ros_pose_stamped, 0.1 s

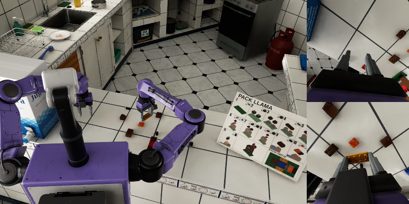R 552 -243 87, 1 0 -100, 65 -76 1, 63. L 526 80 142, 0 0 -100, 8 -100 0, 45. Base. Camera -506 -215 1084, 76 -5 -65, -5 -100 2
right_pose: {position: {x: 0.5516, y: -0.2435, z: 0.0870}, orientation: {x: 0.938, y: 0.347, z: 0.005, w: 0.004}}
right_gripper: {position: 0.0630}
left_pose: {position: {x: 0.5263, y: 0.0796, z: 0.1417}, orientation: {x: -0.999, y: -0.043, z: 0.000, w: 0.000}}
left_gripper: {position: 0.0454}
base: {forward: 0.0000, left: 0.0000, turn_left: 0.000}

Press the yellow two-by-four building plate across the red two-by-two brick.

right_pose: {position: {x: 0.5030, y: -0.2496, z: 0.0965}, orientation: {x: 0.973, y: 0.230, z: 0.001, w: 0.000}}
right_gripper: {position: 0.0530}
base: {forward: -0.0001, left: 0.0000, turn_left: 0.000}
